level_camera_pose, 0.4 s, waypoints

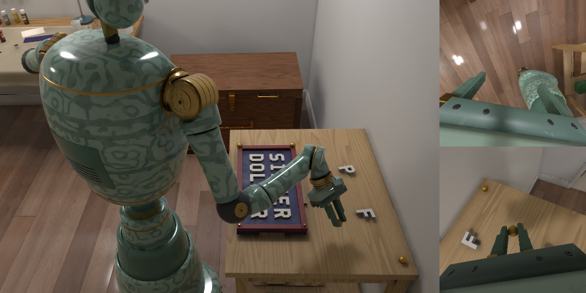R 316 976 770, 37 79 -49, -80 1 -60, 20. L -458 982 1428, 0 100 0, 85 0 -53, 110. Base. Camera 1055, -3 65 76, 100 5 0
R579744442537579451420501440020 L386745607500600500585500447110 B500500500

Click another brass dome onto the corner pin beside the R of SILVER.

R558743450524579443408500462000 B499500500
